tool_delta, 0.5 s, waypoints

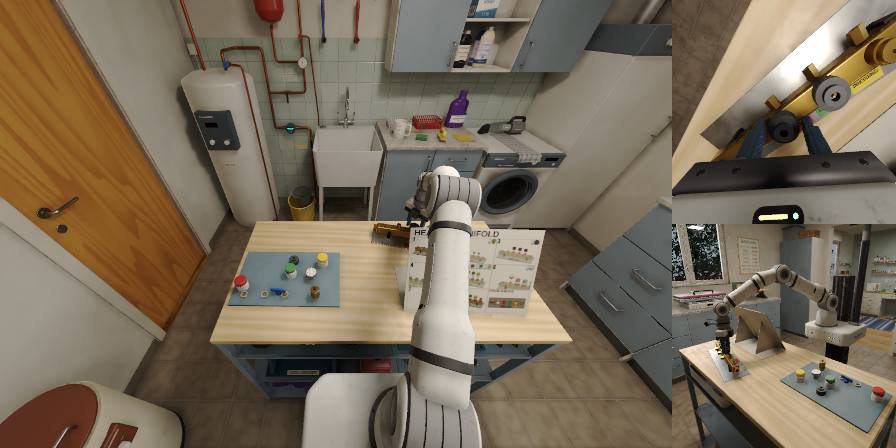R 344 667 723, 0 100 1, 67 0 -74, 48. Base. Head 0 42. Camera 753, 0 67 74, 100 0 0

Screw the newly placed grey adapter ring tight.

R500500499500500371500 B500500500
